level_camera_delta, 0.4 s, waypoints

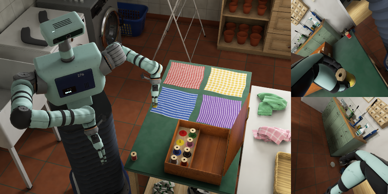R -276 1279 950, 0 100 0, 39 0 -92, 81, tips 13 -10 103, 18 89 104, 3 90 105. L -17 1411 1417, 0 100 0, -4 0 100, 24, tips 13 -21 104, 18 -59 105, 3 -56 105. Base. Camera 1550, -4 69 72, 100 5 0

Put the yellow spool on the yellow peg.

R501500500 L581494363499509500485t501490498i500506499m500504499 B500500500
